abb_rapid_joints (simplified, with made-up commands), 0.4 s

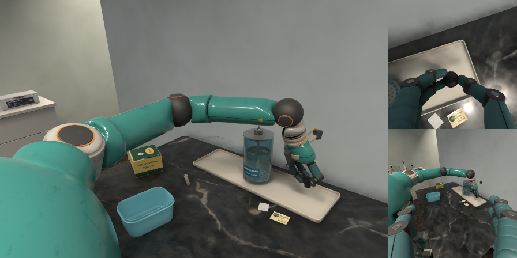R joints 64 56 27 106 129 -93 63, 430 -216 360, 1 98 -21, 100 0 2, 126, tips 0 -75 146, 12 74 147, -12 74 147. L joints 101 68 -63 88 -108 77 -38, 673 273 81, 38 4 -92, 13 -99 1, 17, tips 0 17 145, 12 -17 146, -12 -18 146. Torso joints 344. Base. Camera 217 -264 508, 22 90 -37, 96 -26 -6
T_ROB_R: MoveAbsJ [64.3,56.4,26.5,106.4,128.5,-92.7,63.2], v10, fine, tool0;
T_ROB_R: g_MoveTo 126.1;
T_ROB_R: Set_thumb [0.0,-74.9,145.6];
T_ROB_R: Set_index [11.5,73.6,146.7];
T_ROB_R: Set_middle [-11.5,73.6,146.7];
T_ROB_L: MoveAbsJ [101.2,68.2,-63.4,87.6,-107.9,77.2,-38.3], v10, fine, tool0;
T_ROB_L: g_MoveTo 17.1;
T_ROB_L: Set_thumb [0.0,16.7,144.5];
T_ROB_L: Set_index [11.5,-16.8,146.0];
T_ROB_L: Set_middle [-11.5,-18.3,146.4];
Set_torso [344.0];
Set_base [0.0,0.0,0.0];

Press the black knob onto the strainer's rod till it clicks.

T_ROB_R: MoveAbsJ [64.4,56.4,26.5,106.5,128.5,-92.7,63.3], v10, fine, tool0;
T_ROB_L: MoveAbsJ [105.4,76.6,-58.9,90.1,-100.2,84.4,-43.4], v300, fine, tool0;
T_ROB_L: g_MoveTo 2.7;
T_ROB_L: Set_thumb [0.0,-7.5,132.1];
T_ROB_L: Set_index [11.5,2.1,138.1];
T_ROB_L: Set_middle [-11.5,2.8,137.4];
Set_base [-0.1,-0.1,0.0];
